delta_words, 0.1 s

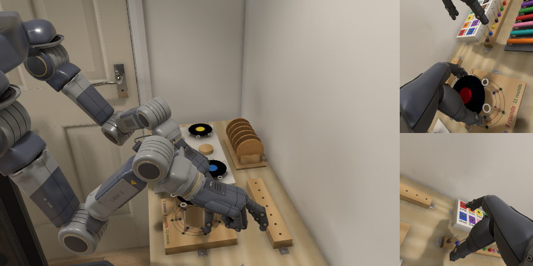R 60 527 507, 20 98 -2, 98 -21 -8, 96, tips 16 -12 123, 24 104 125, 6 106 125, -10 40 66, -21 39 60. L -34 583 678, 0 100 0, -87 1 50, 93, tips 16 8 124, 23 -99 125, 7 -102 125, -10 -42 58, -21 -40 53. Base. Camera 704, -1 50 86, 100 3 0

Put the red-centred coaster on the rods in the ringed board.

Rt500500500i500502500m500500500l500500500 L right 2 down 10 near 1 tipaway 1 cw 1 close 15t500492501i500504501m500504500r500500500l500500500 B500500500
